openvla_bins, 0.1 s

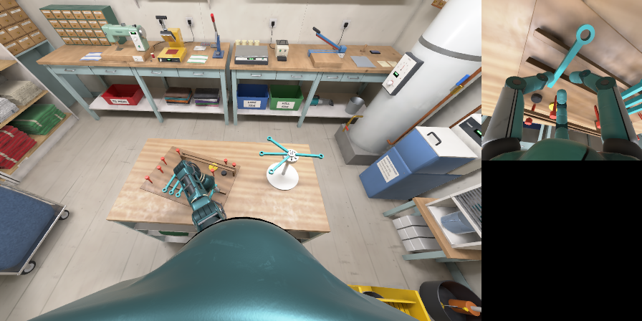R -168 160 879, 3 44 90, -94 -28 17, 30, tips 0 -23 152, 21 12 152, -20 11 152. Base. Head 3 55. Camera 1682, 0 -58 -82

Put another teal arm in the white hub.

128 129 129 127 128 128 51 128 128 128 128 128 128 128 128 128 128 128 128 128 128
